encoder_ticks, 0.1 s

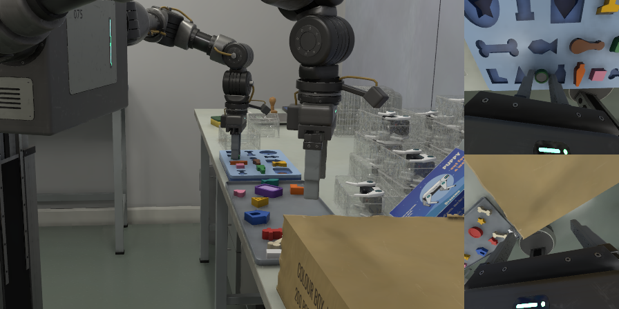R joints 110 22 -114 86 -75 19 153, 582 -206 204, 0 0 -100, 0 -100 0, 110. L joints 98 96 -118 100 -71 -4 -83, 276 649 41, 0 0 -100, 7 -100 0, 31. Torso joints 686. Camera 656 -1138 452, -21 95 -22, 98 22 2
3296,2296,756,3032,1193,2266,3794,110,3167,3145,706,3181,1241,2003,1102,31,686

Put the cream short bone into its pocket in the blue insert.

3296,2296,756,3032,1193,2266,3794,110,3169,3147,711,3182,1234,2003,1103,41,686
